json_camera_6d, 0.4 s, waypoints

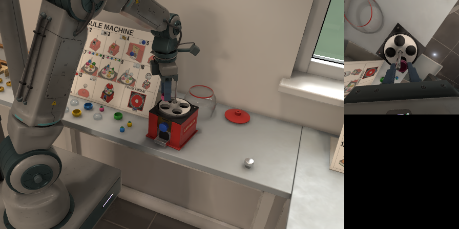R -19 -66 1084, 0 81 58, 23 56 -79, 30. Base. Camera 718, 7 -83 -56
{"arm": {"position": [-0.019, -0.066, 1.084], "rotation": [0.973, -0.131, 0.190, 0.231, 0.565, -0.792], "gripper": 0.030}, "base": [0.000, 0.000, 0.000]}

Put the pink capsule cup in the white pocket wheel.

{"arm": {"position": [-0.020, -0.065, 1.085], "rotation": [0.973, -0.133, 0.189, 0.231, 0.564, -0.793], "gripper": 0.025}, "base": [0.000, 0.000, 0.001]}
